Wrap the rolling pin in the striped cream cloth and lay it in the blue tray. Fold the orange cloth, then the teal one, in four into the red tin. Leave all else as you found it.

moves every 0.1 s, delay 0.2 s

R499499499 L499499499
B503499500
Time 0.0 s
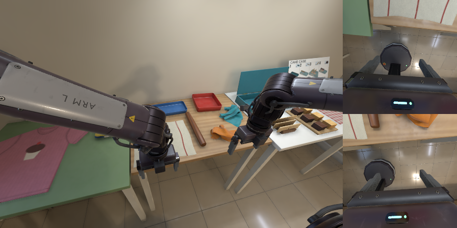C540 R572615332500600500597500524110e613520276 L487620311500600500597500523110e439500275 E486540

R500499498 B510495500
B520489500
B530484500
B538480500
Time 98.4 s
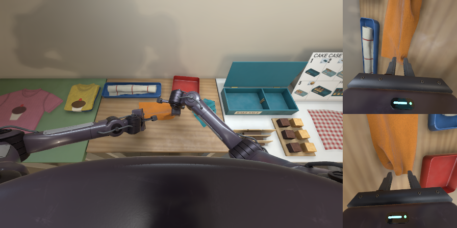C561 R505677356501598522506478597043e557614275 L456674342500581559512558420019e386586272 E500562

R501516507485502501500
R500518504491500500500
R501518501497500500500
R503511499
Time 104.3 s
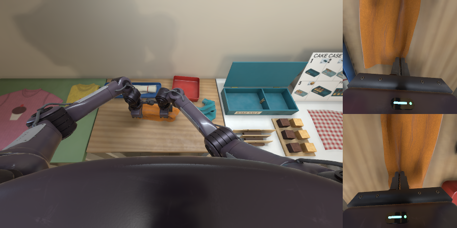C561 R488687348500600500504500600003e540608282 L450687348500600500496500400000e409591292 E500562

hold
hold
R501497499 L501497499
R500491499 L501491499
R500487499 L501486499
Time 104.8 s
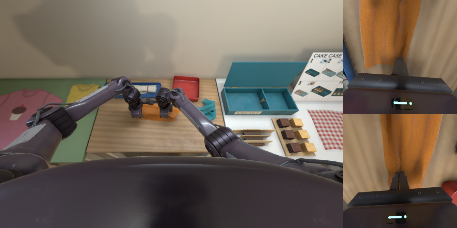C561 R488687348500600500504500600003e540608282 L450687348500600499496499400000e409591292 E500562

R500486499 L501485499
R500489498 L501489499
hold
hold
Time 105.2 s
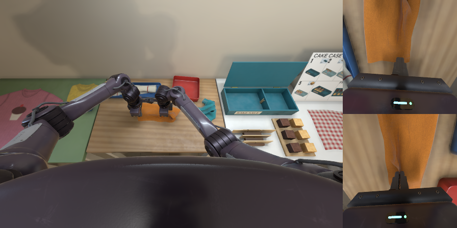C561 R488682348500600500504500600002e540609280 L450682348500600500497500400000e407589292 E500562

hold
hold
L501499498501500500540
hold
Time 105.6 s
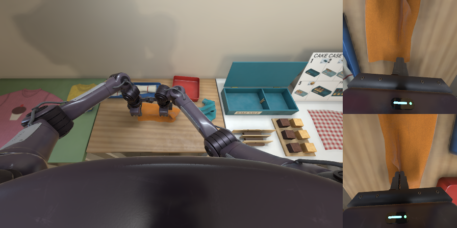C561 R488682348500600500504500600002e540609280 L450682348500600500497500400000e407589292 E500562

hold
hold
hold
hold
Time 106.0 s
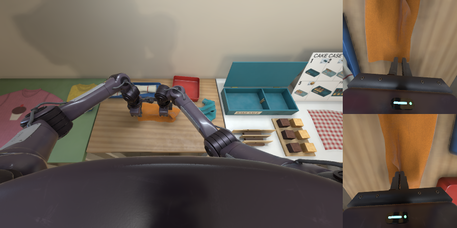C561 R488682348500600500504500600002e540609280 L450682348500600500497500400025e407589291 E500562

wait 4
L501500499
L502505497501498500500
L503510494501496500500
L502513495
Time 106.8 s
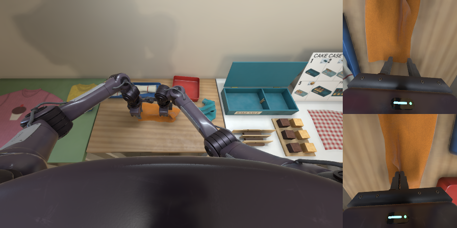C561 R488682348500600500504500600002e540609280 L450682348500600501497501400040e407590291 E500562

L501513498
L501507499501500500500
hold
hold
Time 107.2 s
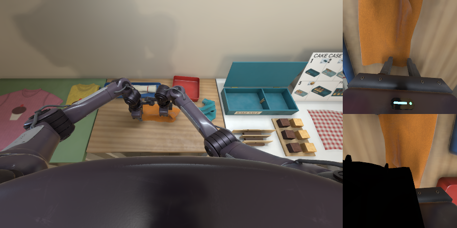C561 R488682348500600500504500600002e540609280 L450687347500600501500501400040e408592290 E500562

hold
L500501499500500500490
L499501499500500501490
L499501499500500501490
hold
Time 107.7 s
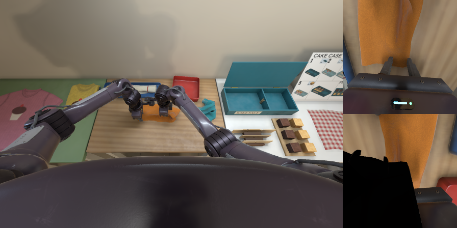C561 R488682348500600500504500600002e540609281 L450687347500600502500502400040e408592290 E500562

R501499499 L500501499501500500490
L500501499501500500490
L500501499500500500490
hold
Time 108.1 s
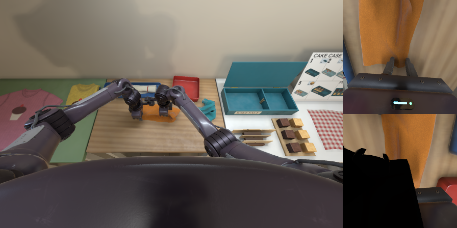C561 R488682348500600500504500600002e539609281 L450687347500600502500502400030e408592290 E500562

L500502499500500500490
L500502499500500500490
L500501499500500500490
L500501499500500501491
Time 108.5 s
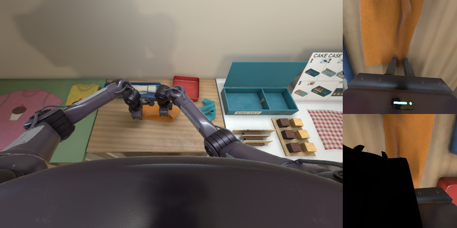C561 R488682348500600500504500600002e539609281 L450687347500600502500502400021e408592290 E500562

L500502499501500501494
L500501499501500500494
L500501499500500500494
L501501499
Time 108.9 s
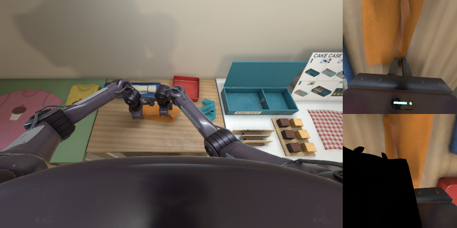C561 R488682348500600500504500600002e539609281 L450687347500600502500502400011e407592290 E500562

L501495498
L502489498
L501486500
L501486499
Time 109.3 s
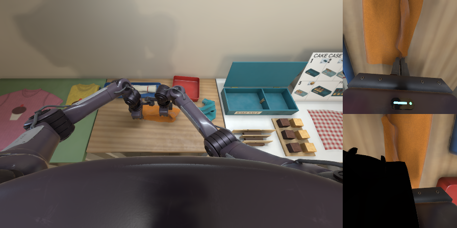C561 R488682348500600500504500600002e540609280 L450686347500600502500502400002e407591290 E500562

hold
L501497499
hold
hold
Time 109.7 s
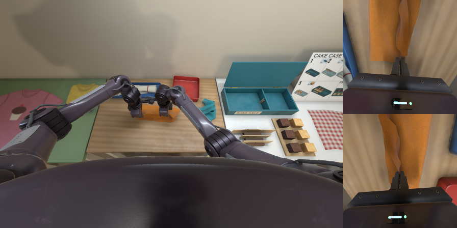C561 R488682348500600500504500600002e540609280 L450682347500600502500502400002e406590290 E500562

hold
R501486501504499501500 L501485501503500500500
R502471504508499503500 L501471504507500500500
R502462505511499504500 L501461506510500500500
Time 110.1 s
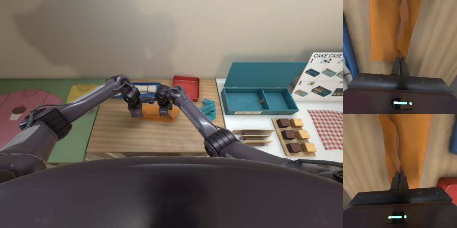C562 R488679348500600502503498600002e541610279 L450680347500600503500503400002e405589289 E500562

R502458507513500504500 L502457508513500500500
R502459510514500504500 L502458511515500500500
R502461511515499504500 L502461511515500500500
R502461512516499505500 L502461513516500500500
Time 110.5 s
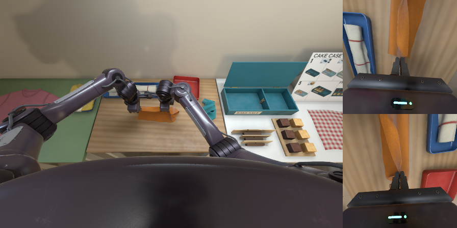C561 R489662353494598521503479598002e546614274 L451662352500597522500522403002e396585286 E500562

R502460512515499505500 L503459513516500500500
R502457512514499504500 L503456513515500500500e489486498
R502454514513500503500 L502455515513500500500
R502455515511500502500 L502455516511500500500
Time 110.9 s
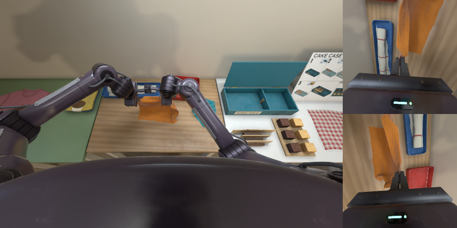C561 R489644358487589543504457590002e554614273 L451644358500589545500545411002e390580283 E500562

R503457515508500502500 L502457516509500500500
R502464512506500501500 L502464513506500500500
R502474509505500500500 L503473508504500500500
R502486504 L502486503
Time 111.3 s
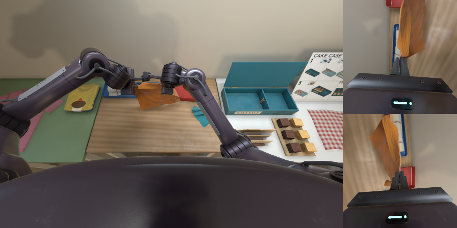C561 R490626365484583554505446584002e553612277 L452625365500582557500557418002e389575285 E500562

R502495500
L501499499
hold
hold
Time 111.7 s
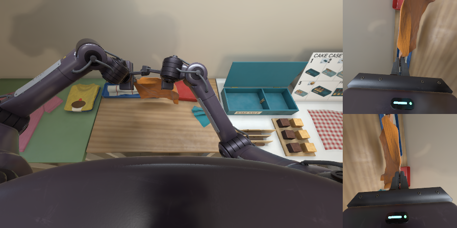C561 R490622366485581556505444583002e553612278 L452622366500581558500558419002e389574286 E500562

hold
hold
R502499500 L502500499
hold
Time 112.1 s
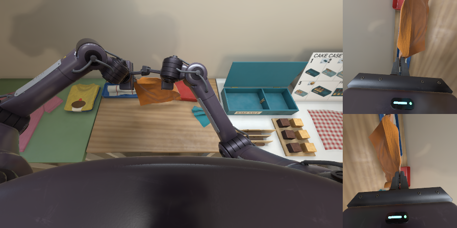C561 R490622366485581556505444583002e553612278 L452622366500581558500558419002e389574286 E500562

hold
hold
hold
hold
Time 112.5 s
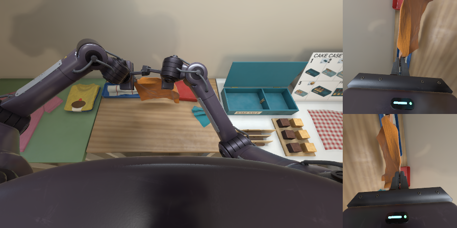C561 R490622366485581556505444583002e553612278 L452622366500581558500558419002e389574286 E500562

hold
hold
hold
hold
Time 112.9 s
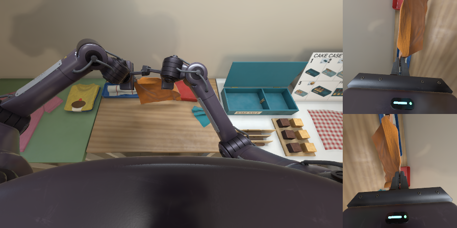C561 R490622366485581556505444583002e553612278 L452622366500581558500558419002e389574286 E500562

hold
hold
hold
hold
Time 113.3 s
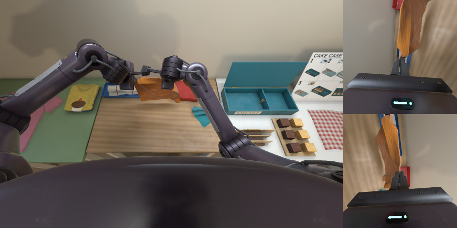C561 R490622366485581556505444583002e553612278 L452622366500581558500558419002e389574286 E500562

hold
hold
hold
hold
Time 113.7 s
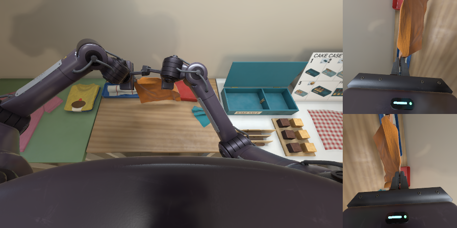C561 R490622366485581556505444583002e553612278 L452622366500581558500558419002e389574286 E500562

hold
hold
hold
hold
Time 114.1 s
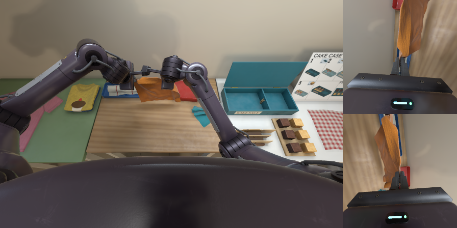C561 R490622366485581556505444583002e553612278 L452622366500581558500558419002e389574286 E500562

hold
hold
hold
hold
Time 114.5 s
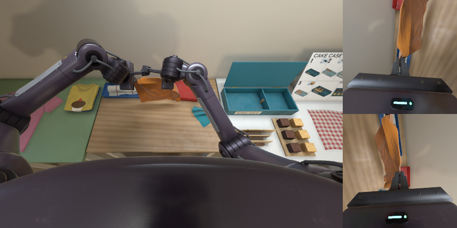C561 R490622366485581556505444583002e553612278 L452622366500581558500558419002e389574286 E500562

hold
hold
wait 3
B495500500
B482500500
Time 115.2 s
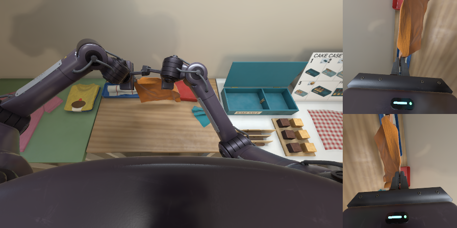C561 R490622366485581556505444583002e553612278 L452622366500581558500558419002e389574286 E500562

B468500500
R501496492 B463500501
B470500501
B485500500
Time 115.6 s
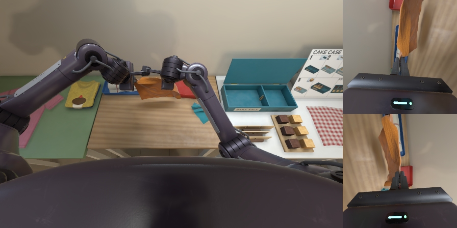C562 R490622365485581556505444583002e553612276 L452622365500581558500558419002e389574285 E500562

hold
L501506512
hold
hold
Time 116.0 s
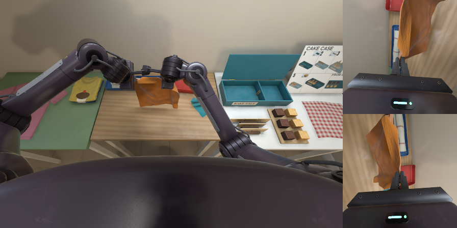C561 R490622367485581556505444583002e553612279 L452623367500582558500558418002e389574287 E500562

hold
hold
hold
hold
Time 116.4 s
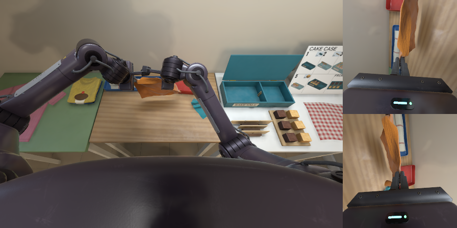C561 R490622366485581556505444582002e553612278 L452622366500581558500558419002e389574287 E500562

hold
R501500500
R501498497 L501498497
hold
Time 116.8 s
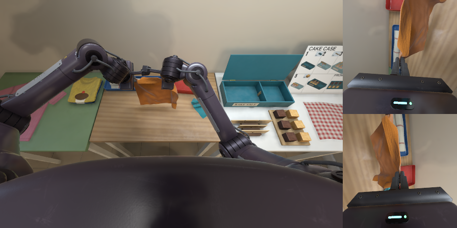C562 R490622366485581556505444583002e553612278 L452623366500582558500558418002e389574286 E500562

hold
hold
hold
hold
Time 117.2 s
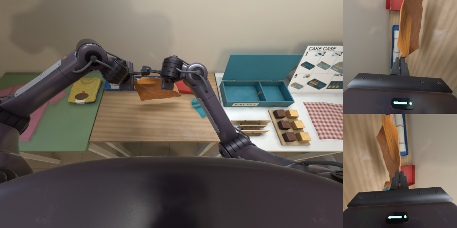C561 R490622366485581556505444583002e553612278 L452622366500581558500558419002e389574287 E500562

hold
hold
hold
hold
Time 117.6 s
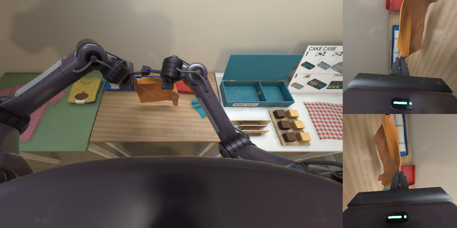C561 R490622366485581556505444583002e553612278 L452622366500581558500558419002e389574286 E500562

hold
hold
hold
hold
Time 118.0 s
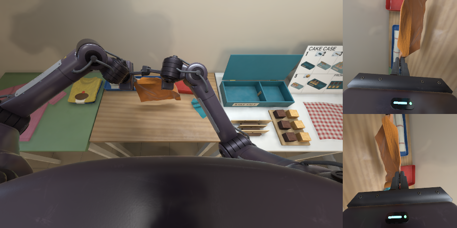C561 R490622366485581556505444583002e553612278 L452622366500581558500558419002e389574286 E500562

hold
hold
hold
hold
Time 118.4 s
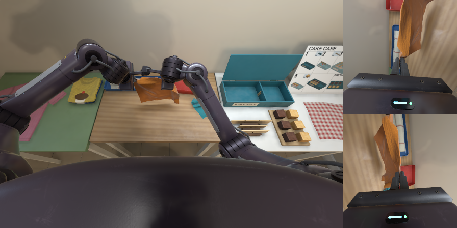C561 R490622366485581556505444583002e553612278 L452622366500581558500558419002e389574286 E500562

hold
hold
hold
hold
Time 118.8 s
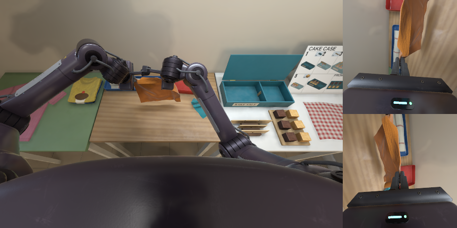C561 R490622366485581556505444583002e553612278 L452622366500581558500558419002e389574286 E500562

hold
hold
hold
hold
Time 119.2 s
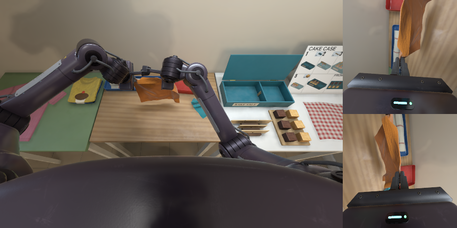C561 R490622366485581556505444583002e553612278 L452622366500581558500558419002e389574286 E500562

hold
hold
hold
hold
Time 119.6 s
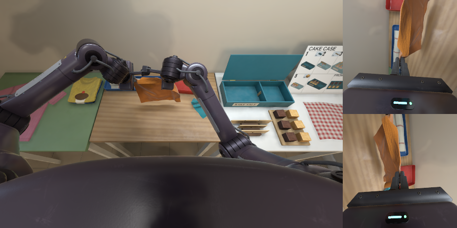C561 R490622366485581556505444583002e553612278 L452622366500581558500558419002e389574286 E500562

hold
hold
hold
hold
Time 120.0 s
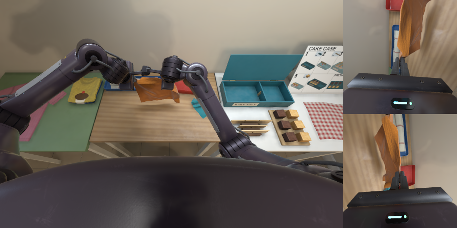C561 R490622366485581556505444583002e553612278 L452622366500581558500558419002e389574286 E500562

hold
hold
hold
hold
hold
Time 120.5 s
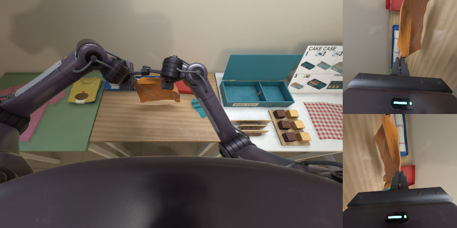C561 R490622366485581556505444583002e553612278 L452622366500581558500558419002e389574286 E500562

hold
R503499483500500501500 L503499484
R505499467500499502500 L505499467e491490495
R506499455500499502500 L506498455e487480496
R506500449499499502500 L507498450e489477498
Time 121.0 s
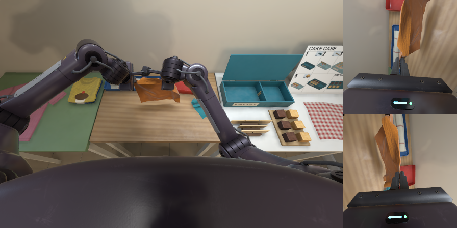C562 R490622361484581556505444583002e553615271 L453623361500582558500558418002e387572284 E500562

R507501448499499502500 L507500448e493478500
R507502450498499502500 L507502450e497480504
R507507455497500501500 L508507455498500500500e501484508
R507513465496500500500 L507512465496500500500e504488510
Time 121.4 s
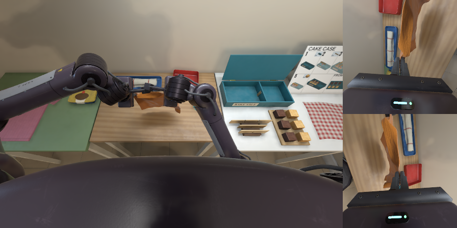C561 R493622340480581555506445583002e555621254 L455623340500581559500559419002e383563285 E500562

R505521495495500497500 L505520495494500501500e504498507
R502527525495501494500e495497524 L503527526493500501500e505506504
R500527542496502491500e496494542 L500528542494500500500e506507505
R499524546497502490500 L500524546495500500500
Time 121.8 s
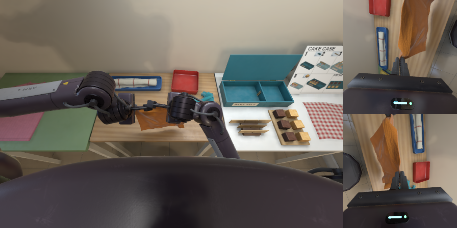C561 R495630333482585550505450586002e557621254 L457630333500585553500553415002e385562289 E500562

R500523543498502491500 L501522544497501500500
R501525539499502492500 L502524540498501500500
R502529536499502495500 L501529537498500500500
R502533534499501498500 L501533535
